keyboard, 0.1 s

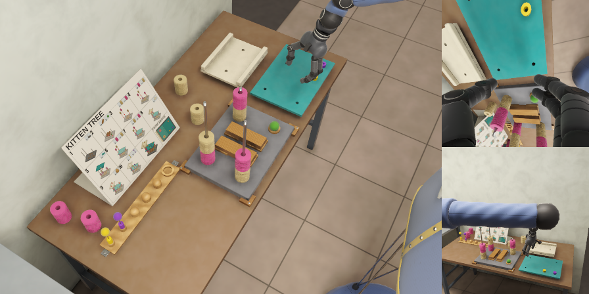R 287 1309 1256, -32 95 -2, 63 19 -76, 72, tips 0 -48 177, 15 46 178, -15 46 178. Base. Camera 1501, -1 83 56, 100 1 0

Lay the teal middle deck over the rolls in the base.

> d19 f9 w11 i2 q3
